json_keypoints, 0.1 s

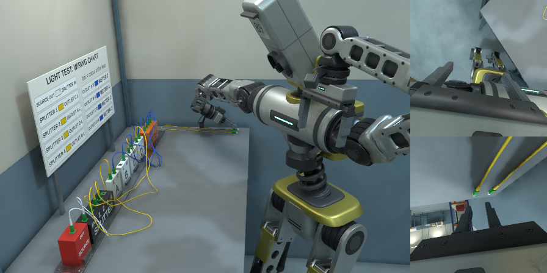R -195 -698 47, -78 26 -57, -32 -95 0, 30. L 158 176 387, 8 -5 -100, -1 -100 5, 110. Base. Camera 792 742 726, -46 -80 -39, -86 51 -3
{"right": {"points": [-101.9, -729.5, 116.0, -187.0, -674.1, 47.4, -203.1, -721.7, 47.4]}, "left": {"points": [148.5, 182.2, 506.3, 158.0, 111.2, 390.2, 159.0, 241.0, 383.6]}, "base": [0.0, 0.0, 0.000]}

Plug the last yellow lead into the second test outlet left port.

{"right": {"points": [-101.0, -730.7, 96.4, -185.7, -675.9, 27.1, -201.4, -722.2, 26.9]}, "left": {"points": [148.5, 182.1, 506.3, 158.0, 111.1, 390.1, 158.9, 240.9, 383.6]}}
